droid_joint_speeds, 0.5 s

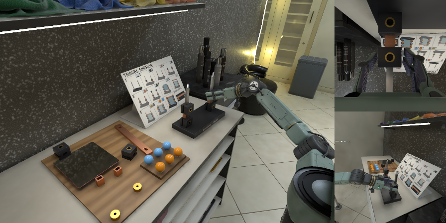R joints 93 79 -65 65 -79 49 145, 737 -598 130, 90 -10 -42, 11 99 0, 66. Torso joints 617. Base. Camera 320 401 625, 51 -70 -50, -81 -59 1

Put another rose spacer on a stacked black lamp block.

[0.29, 0.02, 0.05, 0.43, 0.04, 0.28, -0.08, 0.60, 0.001, 0.000, 0.000, 0.000]
